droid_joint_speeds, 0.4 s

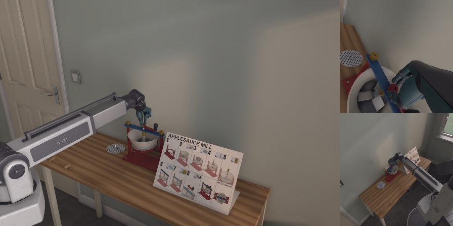R joints -15 96 174 17 -63 -39, 753 249 259, 6 -8 -100, 66 75 -2, 22, tips 15 29 122, 23 65 123, 5 66 123, -8 29 64, -17 31 56. Torso joints 697. Base. Camera 51 -1058 995, 51 75 -41, 83 -56 1

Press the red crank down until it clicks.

[-0.01, 0.02, 0.060, 0.10, -0.08, 0.12, 0.59, 0.000, -0.015, 0.000, 0.000, 0.017, 0.000, 0.003, 0.015, 0.000, 0.002, 0.002, 0.017, -0.001, -0.002, 0.022, 0.000, 0.000, 0.000, 0.000]
